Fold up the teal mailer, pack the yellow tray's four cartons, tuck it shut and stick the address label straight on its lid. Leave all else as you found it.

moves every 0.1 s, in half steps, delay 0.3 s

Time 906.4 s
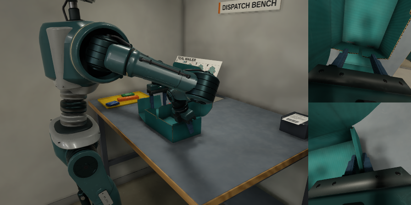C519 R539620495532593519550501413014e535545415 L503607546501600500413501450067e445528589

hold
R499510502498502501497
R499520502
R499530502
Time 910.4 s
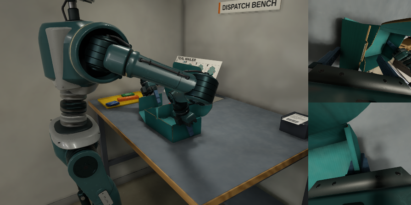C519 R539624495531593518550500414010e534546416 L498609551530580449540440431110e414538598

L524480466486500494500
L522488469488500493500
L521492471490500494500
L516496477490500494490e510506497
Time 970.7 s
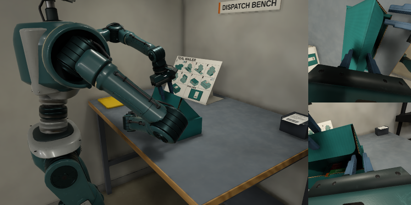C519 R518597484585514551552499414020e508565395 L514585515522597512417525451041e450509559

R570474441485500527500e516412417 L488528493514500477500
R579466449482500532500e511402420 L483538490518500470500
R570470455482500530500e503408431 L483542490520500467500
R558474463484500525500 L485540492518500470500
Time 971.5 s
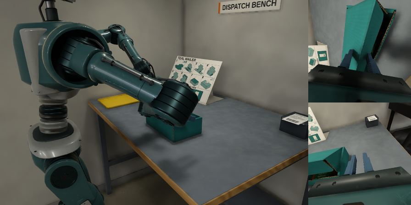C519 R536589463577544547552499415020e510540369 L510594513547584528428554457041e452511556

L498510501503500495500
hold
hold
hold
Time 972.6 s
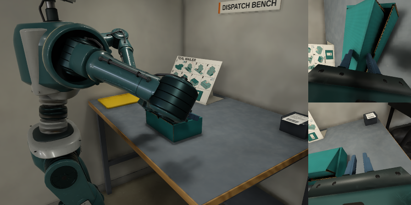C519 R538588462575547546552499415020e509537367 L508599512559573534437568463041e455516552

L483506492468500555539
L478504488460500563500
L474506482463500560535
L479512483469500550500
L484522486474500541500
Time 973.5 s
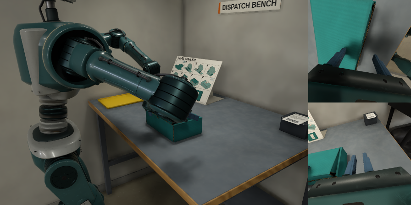C519 R538588462575547546552499415020e509537367 L502602508509599505415510449085e451517558

L500514500
hold
hold
L498476501e501478502
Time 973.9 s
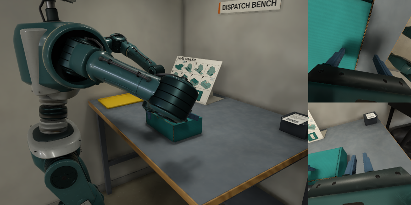C519 R538588462575547546552499415020e509537367 L502607508501600500414500449085e452522557

L500442500
L502410499
R500500500 L499400498
L500394500
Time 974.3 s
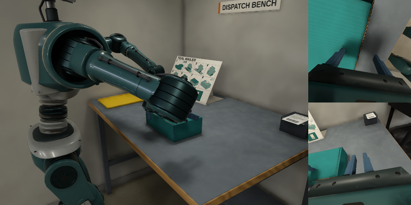C519 R538588462575547546553499415020e509537367 L501604508501600500414500449085e451518557

L500394500e485442506
L500396500e486440502
L500396500
L500396500
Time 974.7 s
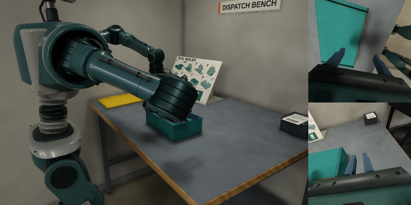C519 R538588462575547546552499415020e509537367 L501583508500600500414500449085e449507559

L501398502
L500408500e488456493
L500422500e489460491
L500452500
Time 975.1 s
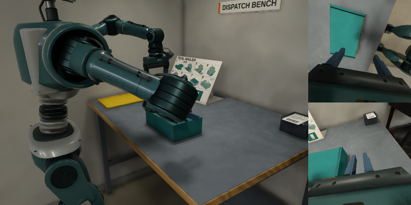C519 R538588462575547546553499415020e509537367 L501561508500600500414500449085e446497559

hold
hold
hold
hold
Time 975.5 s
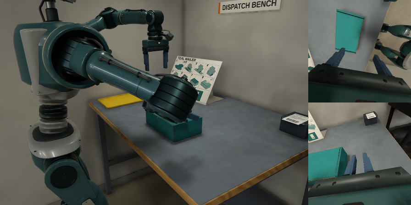C519 R538588462575547546552499415020e509537367 L501547508500600500414500449085e444491558

hold
B502496506
B505490515
B508483527
B510477536
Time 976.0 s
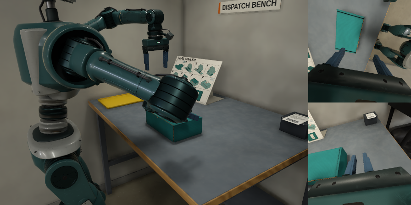C519 R538588462575547546553499415020e510537367 L501548508500600500414500448085e444491558

B513471544
B515467550
B516466553
B516466554
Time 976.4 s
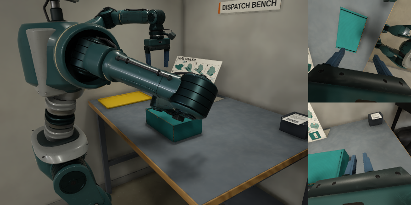C519 R545588469570547553561499421020e526537372 L504548511500600500420500440085e442491555

B516467552
B514470546
B512475539
B509481531
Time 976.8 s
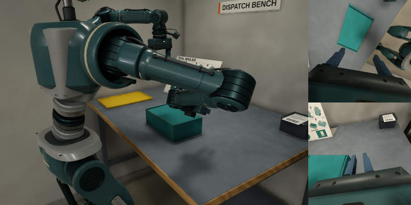C519 R554588481561547564572499431020e551537382 L507548517500600500430500429085e439491551

B506487521
hold
hold
hold
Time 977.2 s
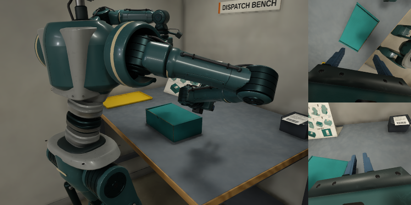C519 R559588490555547569578499438020e565537390 L509548521500600500437500422085e438491548

hold
hold
hold
hold
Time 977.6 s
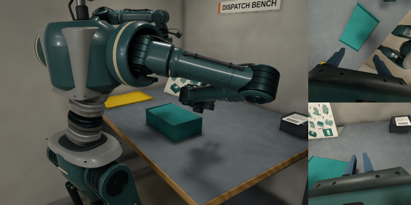C519 R559588490555547569579499438020e565537391 L508548521500600500437500422085e438491548

hold
R530504496488496489515
R562508493477492477500
R588512490470490469500
R598514487465488464500
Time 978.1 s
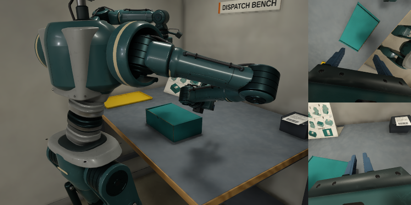C519 R559588490555547569579499438020e565537391 L509548521500600500437500422085e438491548

R602512486462488463500
R604512485462488463500
R603512488464486462500e504486505
R603512488462486461500e506488513
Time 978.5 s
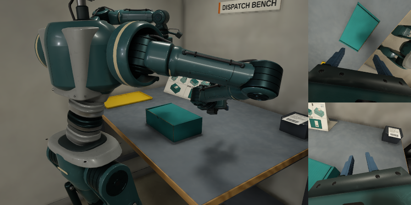C519 R578590488561549562579467449035e565532388 L509548521500600500437500422085e438491548

R601510488462488461500e507490517
R603510488462488463500
R603510488464488462500
R603510488462488463500
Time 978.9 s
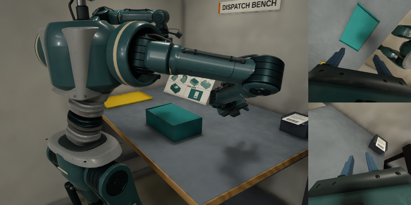C519 R597593485568547557571438466035e566530389 L509548521500600500437500422085e438491548

R598510487462488463500
R595508490465488464500
R584510489470490469500e505506534
R566508492476490474500
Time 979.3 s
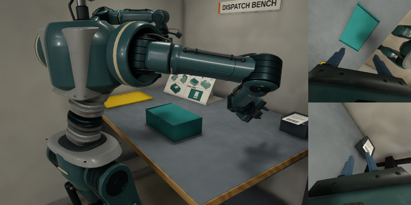C519 R618595483575542550553415491035e567530393 L509548521500600500437500422085e438491548

R538504495485494485500
hold
hold
hold
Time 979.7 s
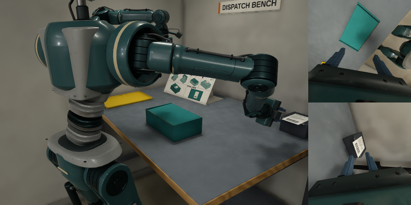C519 R636596481580535548532406515035e568532399 L509548521500600500437500422085e438491548

hold
hold
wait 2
R510512506504500493500
R520526513506500486500
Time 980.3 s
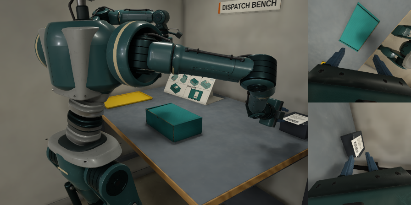C519 R637597481581534548530406517035e568532400 L509548521500600500437500422085e438491548

R528536517510498483500
R533534520510498483500
R535528521509500487500
R538520525506500492500
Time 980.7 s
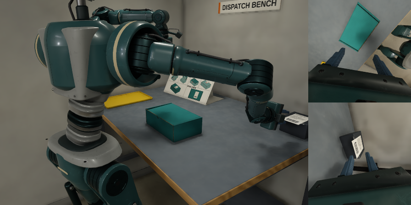C519 R641601483583526550522403513035e567538405 L509548521500600500437500422085e438491548

R538512523
R530508518501500498500
R517502510
hold
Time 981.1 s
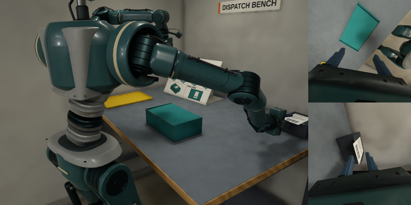C519 R648605487584518551516402509035e565546414 L509548521500600500437500422085e438491548

R500500500
R500500500498500501465
hold
R500500500500500500500
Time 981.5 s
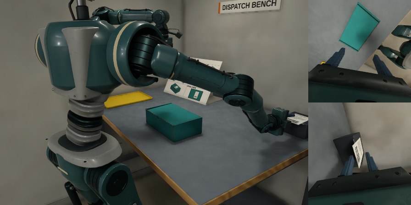C519 R651606489584517551515401508035e563549420 L509548521500600500437500422085e438491548

hold
hold
hold
hold
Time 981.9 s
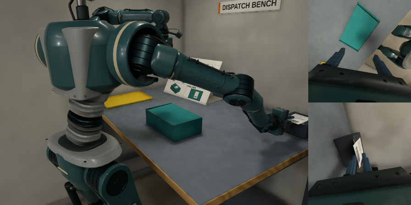C519 R651606489584517551515402509007e563549420 L509548521500600500437500422085e438491548

hold
R495466497
R488432495501500498500e524444452
R472412496499498498500
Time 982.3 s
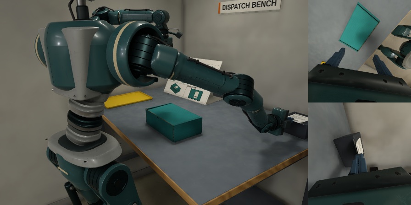C519 R651606489584517551515402509000e563549420 L509548521500600500437500422085e438491548

R451418502494494500500
R429430514487490504500
R411448525480484510500
R400460530473480514500e504440463
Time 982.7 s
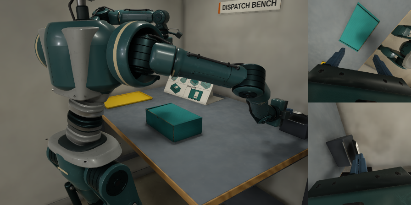C519 R647593488584517552514401509000e567540412 L509548521500600500437500422085e438491548

R395464532467478516500e504436476
R390474529462474519500e503432487 Le500502500
R389486525455470523500e500440494 Le502504499
R402506515451468524500e499458498
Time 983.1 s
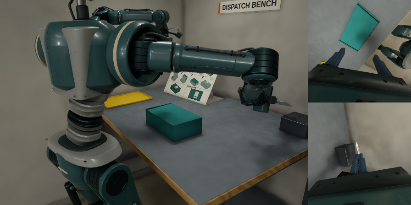C519 R625581494575534557520407530000e569524399 L509548521500600500437500422085e438491548

R419522508451468524500e500474506
R451520503468476517500
hold
R498500501
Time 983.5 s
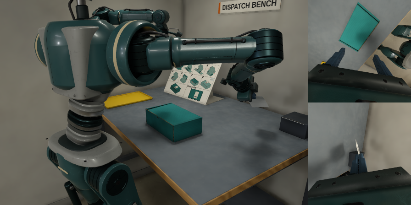C519 R607581497557560556524423559000e569516398 L509547521500600500437500422085e438491548

hold
hold
B499503495
B496509485
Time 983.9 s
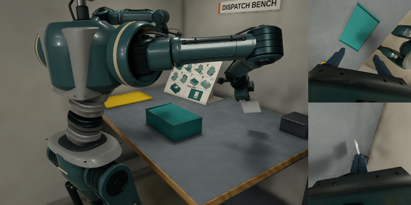C519 R603583497550569553523431568000e569514399 L509548521500600500437500422085e438492548

B493516474
R498498501 B491522464
B490527456
B489531448
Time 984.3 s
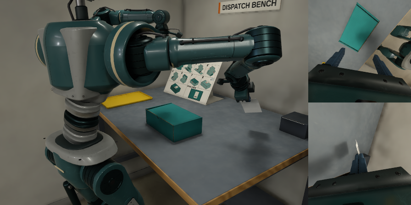C519 R602583492551569551525431567000e564514395 L509548519500600500434500425085e439492549

B487534442
B486537439
B486538438
B486538437
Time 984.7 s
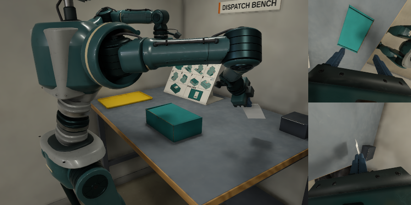C519 R595583473558569543535431563000e544514383 L507548513500600500424500435085e442492553

B487536440
B488533444
B489529451
B490525458
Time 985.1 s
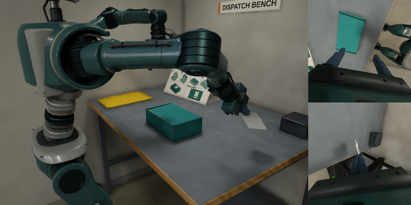C519 R583583450565568532545430556000e517514371 L504548506500600500414500450085e447492556

B492520467
B495513477
B498507488
hold
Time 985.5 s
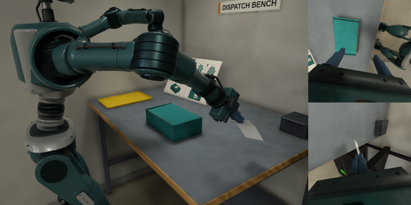C519 R573583436569568524552430550000e497514366 L501548501500600500408500461085e451492558

hold
hold
hold
hold
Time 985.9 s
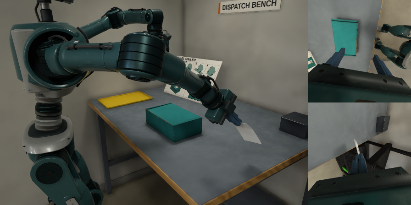C519 R571583434569569522553431548000e494514365 L501548500500600500407500463085e452492559

R497500505
R480502526505500496500
R463504552510498491500
R447504571515498487500
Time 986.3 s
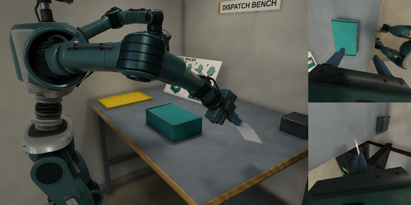C519 R571583434569569522553430548000e494514365 L501548500500600500407500463085e452492559

R440500581518498484500
R433496586521496479500
R430492584525496476500e515538525
R430492584526496476500
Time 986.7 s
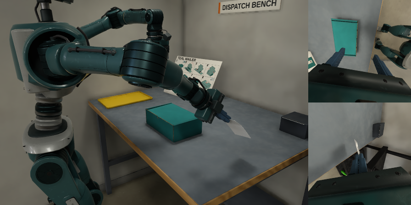C519 R561583447574560529547422542000e496520367 L501548500500600500407500463085e452492559

R432494584525496478500
R433500586522496481500
R434506583518496484500
R434510583515496485500e522552577
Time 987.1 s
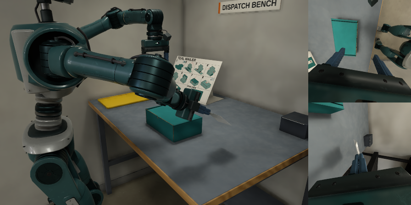C519 R547582465582541540532409528000e499529374 L501548500500600500407500463085e452492559

R435514585513498488500e518554586
R437516586511498488500e512556592
R439518584510498491500e503556593 L501504504500500500525
R439518584508498492500e498552594 L507518523498498499500
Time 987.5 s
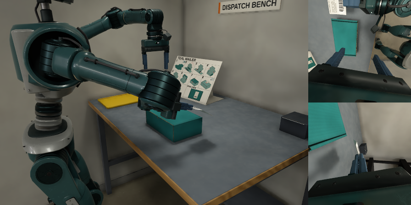C519 R533584482584528546522404518000e504540389 L501548500500600500407500463085e452491559

R439520584509498493500e488552597 L513536546
R442520583507498494500e482548592 L519550567495496497500
R445520578507498494500e476544586 L522558577493496498500
R454518565505500495500e475536574 L522562579493494496500
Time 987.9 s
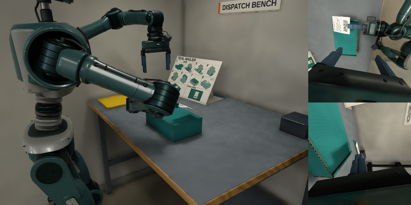C519 R521587500585519549516402511000e503551409 L502551505501600499407500462108e451494562

R463512552505500496500 L524562576492492494500
R479506529 L525564572488490493500
L524566562486490494500
R500502500 L517566537485488492500
